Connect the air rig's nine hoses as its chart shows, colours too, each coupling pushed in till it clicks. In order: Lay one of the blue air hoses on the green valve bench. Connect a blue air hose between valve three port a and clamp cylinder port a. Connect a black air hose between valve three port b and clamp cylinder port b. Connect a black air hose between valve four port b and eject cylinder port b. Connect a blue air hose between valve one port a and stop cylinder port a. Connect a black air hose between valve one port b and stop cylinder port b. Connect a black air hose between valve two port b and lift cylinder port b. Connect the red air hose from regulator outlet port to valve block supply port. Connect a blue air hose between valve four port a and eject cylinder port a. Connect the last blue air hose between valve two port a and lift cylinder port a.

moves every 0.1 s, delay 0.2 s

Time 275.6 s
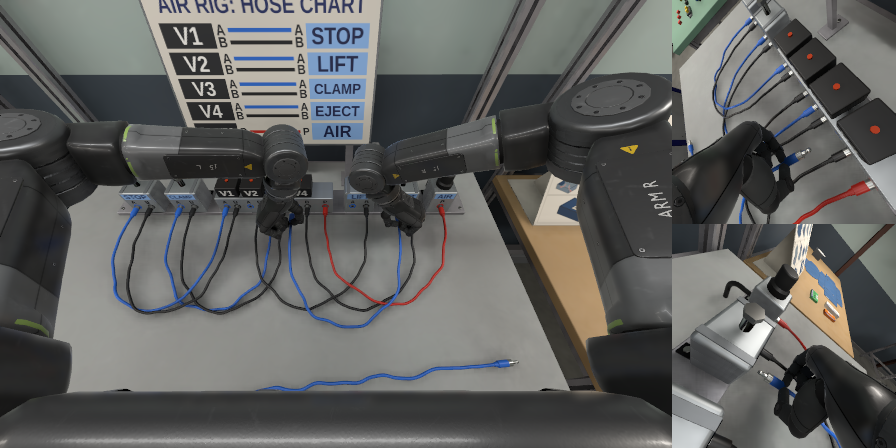C555 R538633341495600495600505495000t518538605i519554607m507545563r490543556l478542551e576546314 L474622335541591499591459507000t518462606i519446607m506455563r490457556l478459551e407552311 E500554

hold
hold
hold
hold
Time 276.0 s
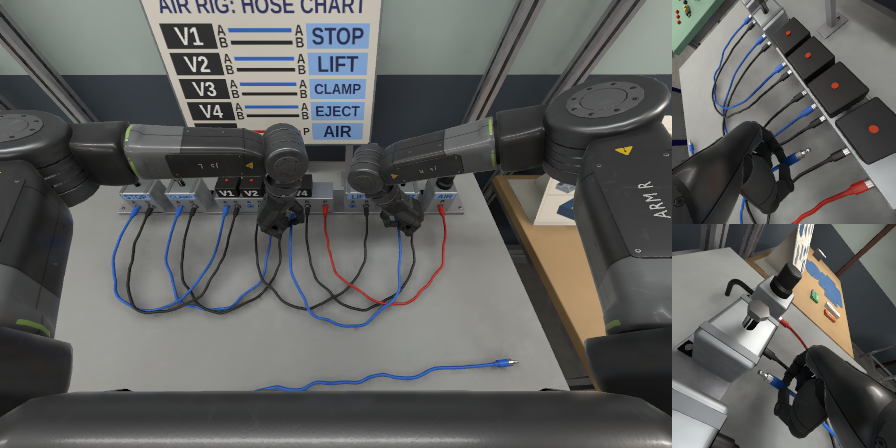C555 R538633341495600495600505495000t518538605i519554607m507545563r490543556l478542551e576546315 L474622336541591499591459506000t518462606i519446607m506455563r490457556l478459551e407552311 E500554

R500498498 L500498498
hold
hold
hold
R499500503 L500499499
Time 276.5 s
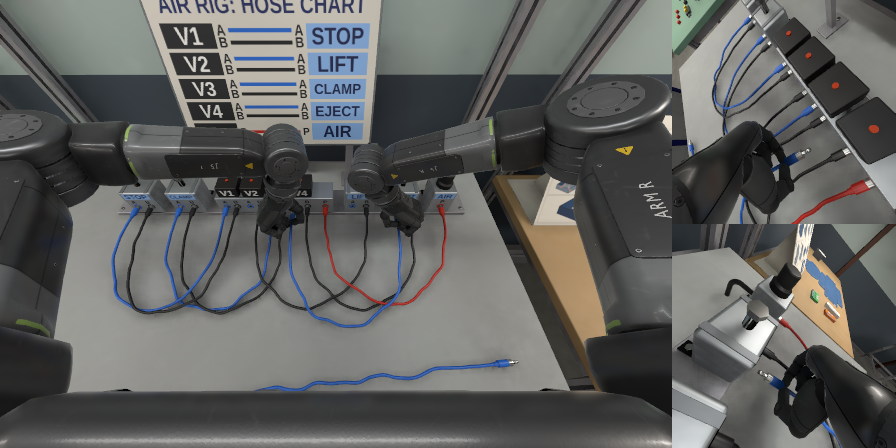C555 R538633341495600495600505495000t518538605i519554607m507545563r490543556l478542551e576545315 L474622335541591499591459506000t518462606i519446607m506455563r490457556l478459551e407552311 E500554

R498501507500501500500
R498501509
R500500508
R501499508
R501499508
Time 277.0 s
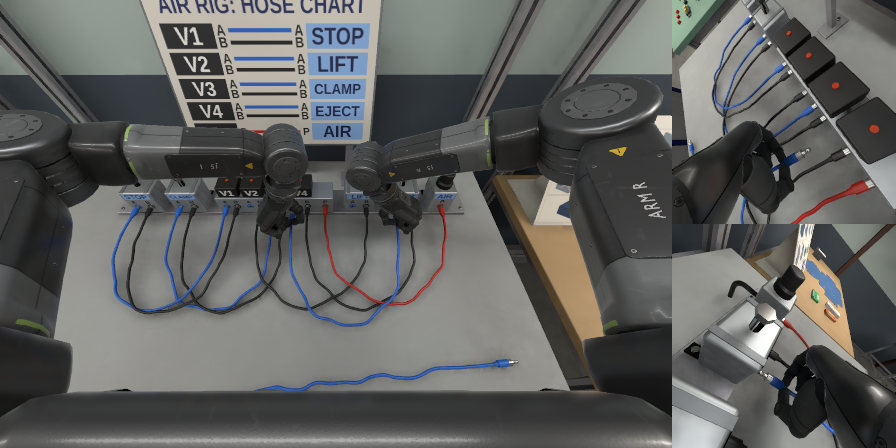C555 R537633343495600495600505494000t518538605i519554607m507545563r490543556l478542551e574546315 L474622335541591499591459506000t518462606i519446607m506455563r490457556l478459551e407552311 E500554

R500499507
R500499507
hold
hold
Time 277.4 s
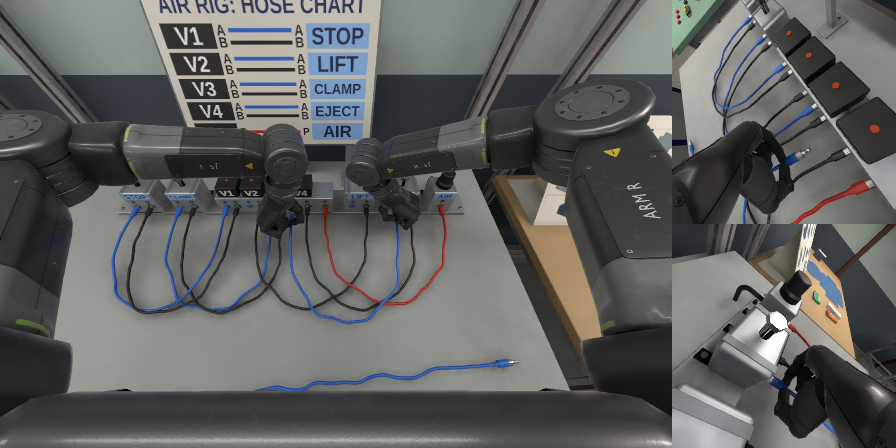C555 R538633346495600495600505494000t517538605i519554607m507545563r490543556l478542551e573547316 L474622335541591500591459506000t518462606i519446607m506455563r490457556l478459551e407552311 E500554

hold
hold
hold
R499497505
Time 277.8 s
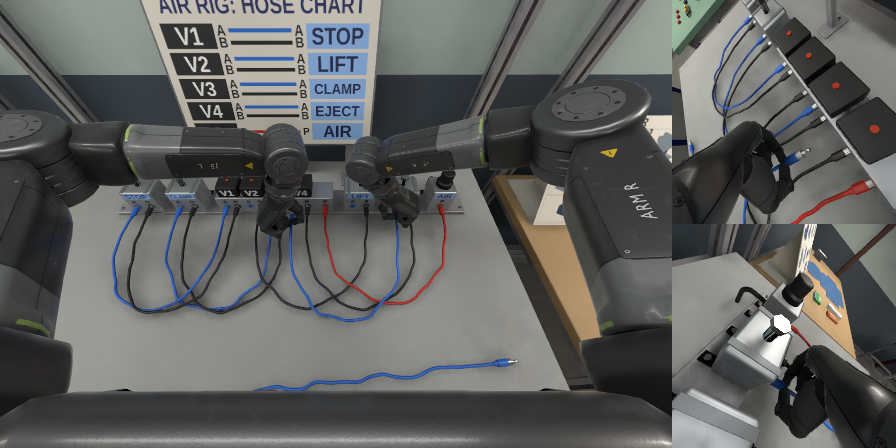C555 R538633347495600495600505494000t517538605i519554607m507545563r490543556l478542551e573547316 L474622335541591499591459506000t518462606i519446607m506455563r490457556l478459551e407552311 E500554

R499497509
R499497511
R500498512
R500498512
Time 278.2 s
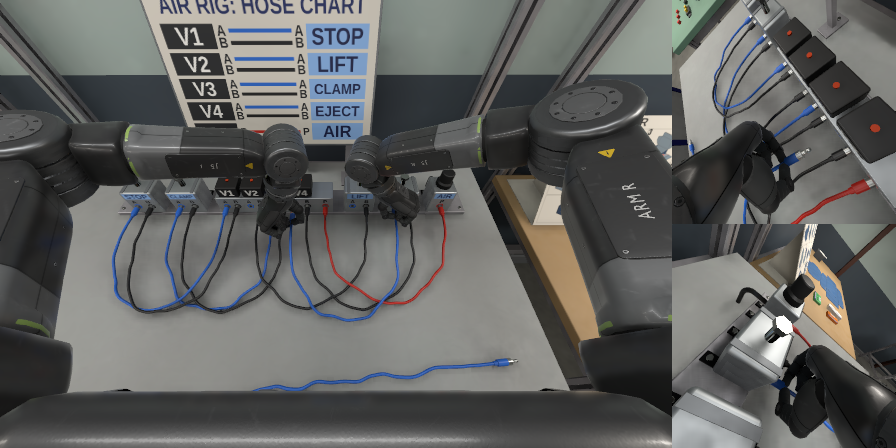C555 R537633349495600494600505494000t516539605i519554608m507545563r490543556l478542551e572547317 L474622336541591500591459506000t518462606i519446607m506455563r490457556l478459551e407552312 E500554

Ri506477483
hold
R499498508501500501500
hold
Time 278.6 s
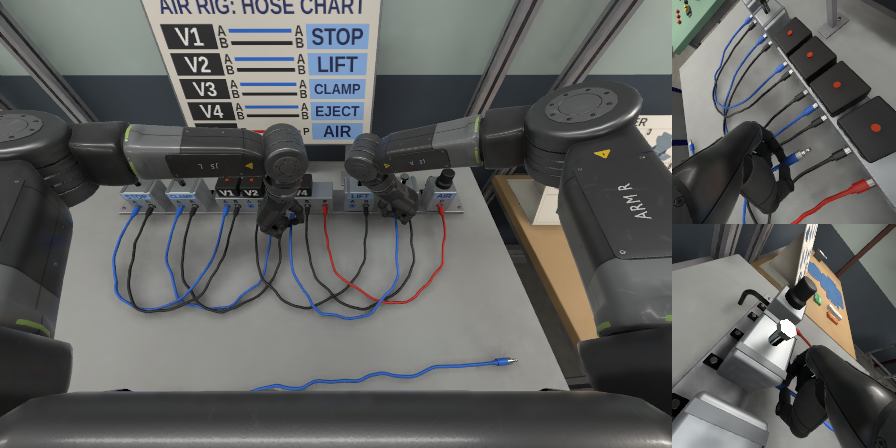C555 R537633350495600495600505494000t516539605i519555608m507545563r490543556l478542551e571548317 L474622336541591500591459506000t518462606i519446608m506455563r490457556l478459551e407552312 E500554

hold
R499498504
R499499501
R499499498
R499499496
